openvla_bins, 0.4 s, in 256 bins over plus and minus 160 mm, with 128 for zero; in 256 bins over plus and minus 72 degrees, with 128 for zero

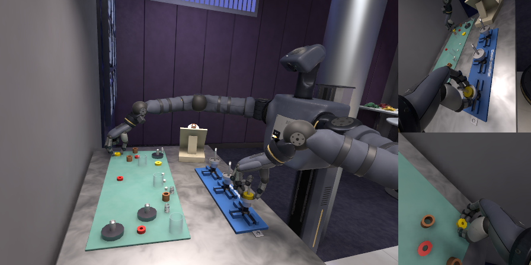R -371 90 1054, -8 96 27, -89 5 -46, 20, tips 15 29 124, 23 65 125, 6 64 124, -10 40 63, -21 39 57. L 143 169 669, -8 96 27, 84 21 -50, 32, tips 15 -22 125, 24 -69 125, 7 -69 125, -9 -41 64, -21 -39 58. Base. Camera 1281, 8 -96 -27

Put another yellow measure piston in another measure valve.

132 118 123 128 127 128 14 128 124 129 128 130 129 129 130 129 128 128 124 128 129 125 130 92 118 128 128 128 86 128 126 128 128 128 128 128 128 128 128 129 129 128 128 129 128 128 128
